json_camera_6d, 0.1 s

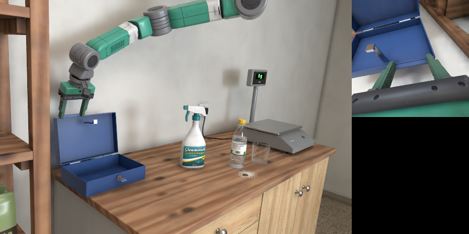R -374 -11 1087, -33 84 43, -68 10 -73, 70. Base. Camera 470, 7 -98 -20
{"arm": {"position": [-0.374, -0.011, 1.087], "rotation": [0.656, 0.531, -0.536, -0.677, 0.101, -0.729], "gripper": 0.070}, "base": [0.000, 0.000, 0.000]}

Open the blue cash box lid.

{"arm": {"position": [-0.375, -0.011, 1.087], "rotation": [0.647, 0.539, -0.539, -0.683, 0.097, -0.724], "gripper": 0.083}, "base": [0.000, 0.000, 0.000]}
